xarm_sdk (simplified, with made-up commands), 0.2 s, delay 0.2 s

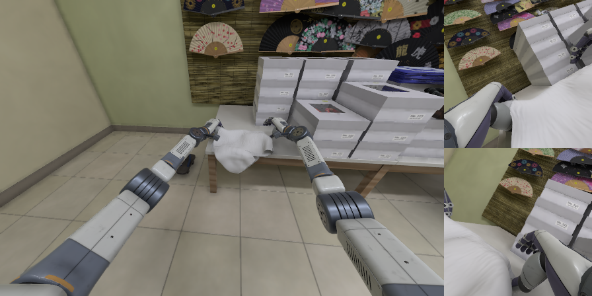R 887 -180 393, 59 35 -73, 73 17 67, 67, tips 14 2 124, 21 85 125, 4 84 125, -13 85 122, -28 87 109. L 892 71 377, 61 -41 -68, -68 17 -71, 0, tips 15 -36 125, 21 -52 126, 3 -49 127, -13 -48 123, -28 -49 109. Base. Head 5 34. Camera 138 7 775, 82 7 -56, 8 -100 0
right.set_servo_cartesian([887.0, -180.3, 393.0, 137.4, -9.1, 111.2])
right.set_gripper_position(594)
right.move_thumb(14.2, 2.3, 124.2)
right.move_index(20.8, 84.8, 125.5)
right.move_middle(3.9, 84.1, 125.3)
right.move_ring(-12.6, 85.0, 121.7)
right.move_little(-27.7, 86.7, 108.9)
left.set_servo_cartesian([892.3, 70.9, 376.9, -133.7, -10.2, -114.6])
left.set_gripper_position(0)
left.move_thumb(15.1, -36.3, 124.7)
left.move_index(21.5, -51.9, 126.1)
left.move_middle(2.9, -49.2, 126.7)
left.move_ring(-13.1, -48.4, 122.5)
left.move_little(-28.0, -49.0, 109.2)
base.move(0.0, 0.0, 0.0)
head.move(4.8, 34.4)

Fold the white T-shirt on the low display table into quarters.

right.set_servo_cartesian([878.3, -181.8, 428.3, 141.4, -3.9, 104.8])
right.set_gripper_position(541)
right.move_thumb(15.0, 7.8, 124.2)
right.move_index(20.4, 85.0, 125.2)
right.move_middle(3.9, 84.2, 125.2)
right.move_ring(-12.5, 85.1, 121.6)
right.move_little(-28.1, 86.4, 109.5)
left.set_servo_cartesian([892.6, 71.0, 376.2, -133.8, -10.1, -114.5])
left.set_gripper_position(4)
left.move_thumb(21.8, -82.8, 95.6)
left.move_index(17.8, -22.6, 110.7)
left.move_middle(5.5, -33.0, 117.4)
left.move_ring(-12.4, -47.4, 121.2)
left.move_little(-27.9, -49.0, 109.2)
base.move(0.1, 0.2, 0.0)
